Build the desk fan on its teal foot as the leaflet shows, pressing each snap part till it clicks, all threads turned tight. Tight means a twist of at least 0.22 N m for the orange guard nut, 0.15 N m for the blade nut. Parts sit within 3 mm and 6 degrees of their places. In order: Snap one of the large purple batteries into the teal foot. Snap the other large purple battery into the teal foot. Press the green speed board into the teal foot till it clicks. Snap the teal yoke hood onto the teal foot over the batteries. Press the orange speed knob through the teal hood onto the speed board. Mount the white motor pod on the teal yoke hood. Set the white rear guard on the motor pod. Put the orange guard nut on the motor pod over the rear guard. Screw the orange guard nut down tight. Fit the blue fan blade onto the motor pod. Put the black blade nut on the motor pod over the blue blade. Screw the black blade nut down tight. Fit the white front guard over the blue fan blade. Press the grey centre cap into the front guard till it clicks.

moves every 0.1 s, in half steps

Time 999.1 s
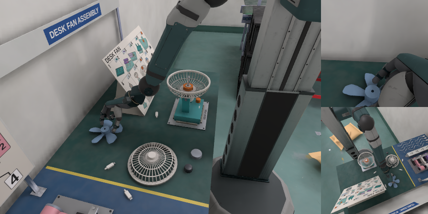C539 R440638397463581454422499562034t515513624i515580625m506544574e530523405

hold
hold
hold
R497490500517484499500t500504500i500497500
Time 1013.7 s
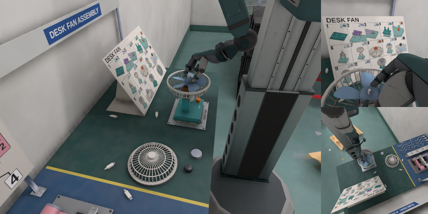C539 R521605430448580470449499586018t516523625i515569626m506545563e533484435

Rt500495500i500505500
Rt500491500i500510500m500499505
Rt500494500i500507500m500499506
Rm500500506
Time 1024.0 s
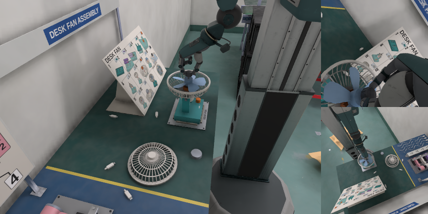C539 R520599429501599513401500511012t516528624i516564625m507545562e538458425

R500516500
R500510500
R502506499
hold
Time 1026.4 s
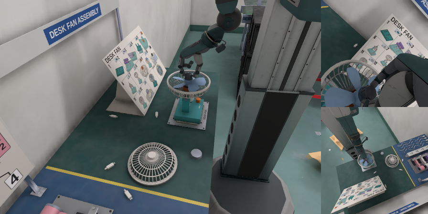C539 R520601429499600500405499530015t515526624i515568626m506543574e537461428

Ri500493499
Rt500503500i500499499
Rt500501499i501497499
Rt500505499i501493499m500500499
Rt500509498i501489498m500500497
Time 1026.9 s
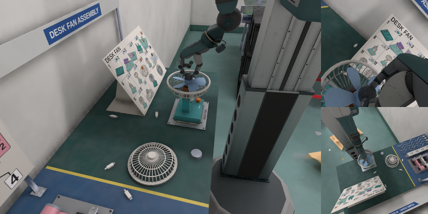C539 R520601429499600500405499530011t515528624i515566626m506543573e537461428

Ri501489497
Rt501510498i502488497m500500497
Rm500500497
Rm500500497
Rm500500497
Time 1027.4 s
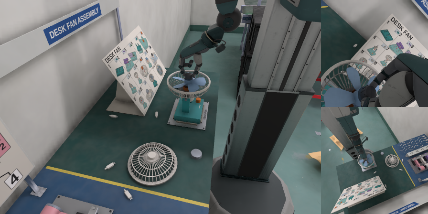C539 R520601429499600500405499530010t516529624i516565626m506543569e537461428

hold
Rm500500497
hold
Rm500500497
hold
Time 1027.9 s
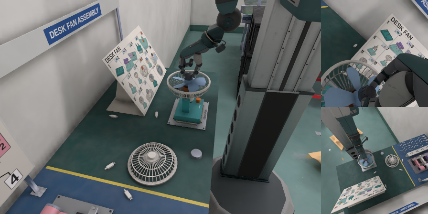C539 R520601429499600500405499530010t516529624i516565626m506543564e537461428

hold
Rm500501499
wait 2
Rt501505499i501495499m500499502
Rt500496500i500504500m500499503
Rt498495500i501504500
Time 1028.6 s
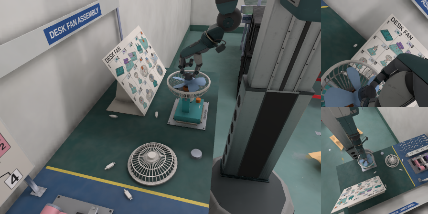C539 R520601429499600500405499530012t516528624i516566626m506543565e537461428

Rt493497500i507502500m500500503
Rt487502500i512498500
Rt485507500i514494500m500500502
Rt490508500i509493500
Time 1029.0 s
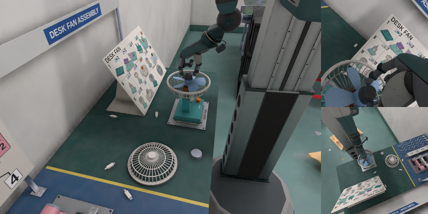C539 R520601429499600500405499530010t501529624i530565626m506543568e537461428

Rt499509500i502492499m500500501
Rt506511499i495489498m500500501
Rt509512499i493488497m500500501
Rt510507500i495491498m500500501
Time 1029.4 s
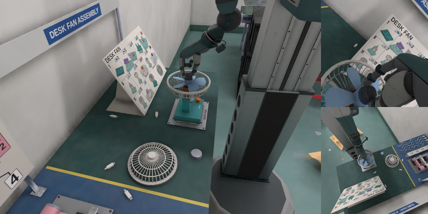C539 R520601429499600500405499530001t501535624i529559626m506543569e537461428

Rt510506499i495492497
Rt511506499i495492497m500500501
Rt511507497i493492496
Rt511508497i493492496
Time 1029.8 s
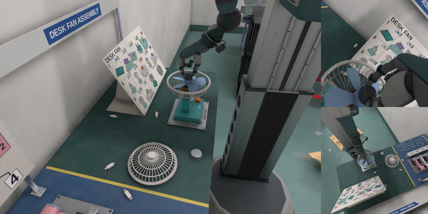C539 R520601429499600500405499530006t506531625i525562626m506543570e537461428

Rt512509497i493491496
Rt511510497i494490497
Rt510511497i495489497
Rt508512496
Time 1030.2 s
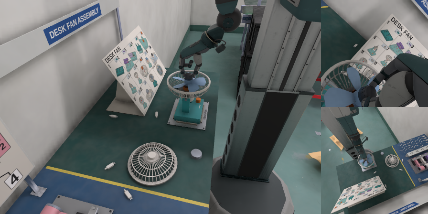C539 R520601429499600500405499530010t515529625i516565626m506543570e537461428

Rt503499500i498501500
Rt501496500i499504500
Rt500495500i499504500
Rt496497499i504503499
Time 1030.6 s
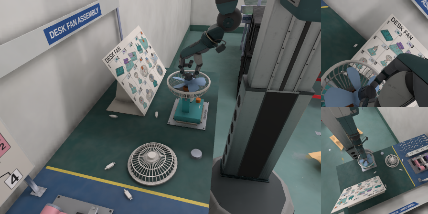C539 R520601429499600500405499530016t517525625i515568626m506543570e537461428

Rt489500500i511500500
Rt484505500i515495500
Rt485508500i513493500
Rt494509499i506492499
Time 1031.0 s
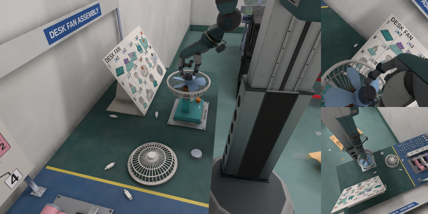C539 R520601429499600500405499530008t499530625i531563626m506543570e537461428

Rt503511499i498490498
Rt509512499i493488497
Rt511507500
hold
